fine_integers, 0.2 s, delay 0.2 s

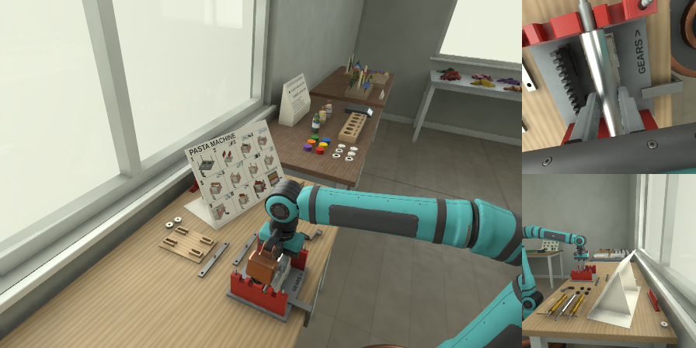R 528 16 86, 0 -1 -100, -100 -1 0, 24. Base. Camera 358 576 740, 34 -78 -53, -90 -43 6
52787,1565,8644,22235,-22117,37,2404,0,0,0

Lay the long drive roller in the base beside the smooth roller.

52742,1581,8638,22241,-22108,50,3904,0,0,0
